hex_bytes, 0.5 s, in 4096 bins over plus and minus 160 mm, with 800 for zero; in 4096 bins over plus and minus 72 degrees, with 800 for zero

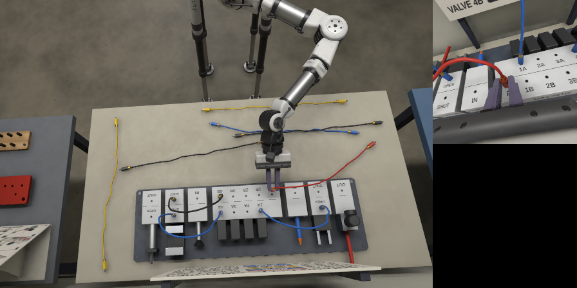R 146 1012 199, 4 57 -82, -100 1 -4, 14. Base. Camera 1110, -4 94 33, 100 4 0

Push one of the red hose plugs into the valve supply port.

7FF80286E803801805FFF800800800
